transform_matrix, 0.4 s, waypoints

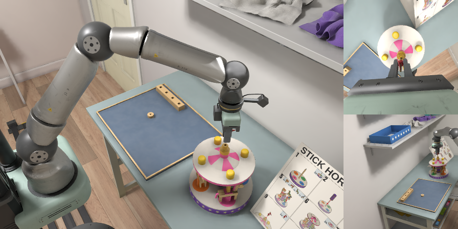R 534 -304 1045, 0 -1 -100, -58 -81 0, 13. Camera 55 -749 1708, 40 63 -67, 83 -56 -3
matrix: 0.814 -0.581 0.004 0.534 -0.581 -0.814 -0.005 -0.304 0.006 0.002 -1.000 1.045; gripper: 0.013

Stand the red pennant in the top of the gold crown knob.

matrix: 0.804 -0.595 0.012 0.532 -0.595 -0.804 -0.003 -0.304 0.012 -0.005 -1.000 1.033; gripper: 0.000
